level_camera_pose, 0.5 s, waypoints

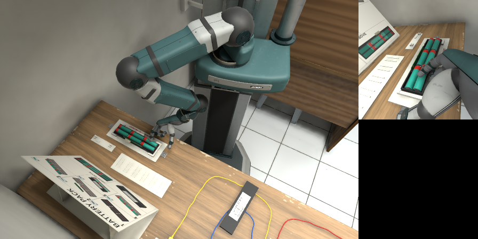R -96 982 535, -28 63 -72, -88 13 46, 50, tips 15 2 124, 16 92 126, 6 44 74. Base. Camera 1832, -1 83 55, 100 2 0
R476745384472563428412513546050t500500500i500500500m500500500 B500500500

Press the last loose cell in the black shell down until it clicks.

R476750384472563428412513546051t501499500i499500500m500500499
